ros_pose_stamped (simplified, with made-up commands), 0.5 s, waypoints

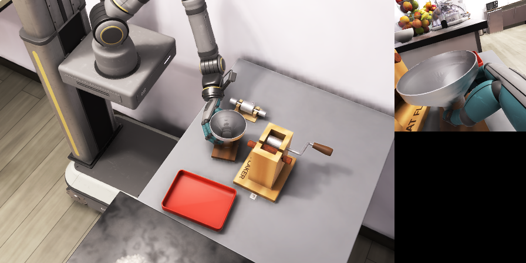R 492 -116 828, 81 -34 -48, -38 -92 0, 34, tips 12 13 104, 17 60 105, 3 59 105. Camera 756 -797 1852, -27 52 -81, 90 44 -1
pose: {position: {x: 0.4915, y: -0.1156, z: 0.8284}, orientation: {x: 0.844, y: -0.168, z: 0.500, w: 0.100}}
gripper: {position: 0.0338}
thumb: {thumb_x: 0.0119, thumb_y: 0.0133, thumb_z: 0.1043}
index: {index_x: 0.0173, index_y: 0.0602, index_z: 0.1053}
middle: {middle_x: 0.0030, middle_y: 0.0592, middle_z: 0.1051}

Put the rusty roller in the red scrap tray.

pose: {position: {x: 0.4915, y: -0.1156, z: 0.8286}, orientation: {x: 0.844, y: -0.168, z: 0.500, w: 0.100}}
gripper: {position: 0.0630}
thumb: {thumb_x: 0.0130, thumb_y: -0.0016, thumb_z: 0.1043}
index: {index_x: 0.0174, index_y: 0.0786, index_z: 0.1054}
middle: {middle_x: 0.0030, middle_y: 0.0782, middle_z: 0.1051}
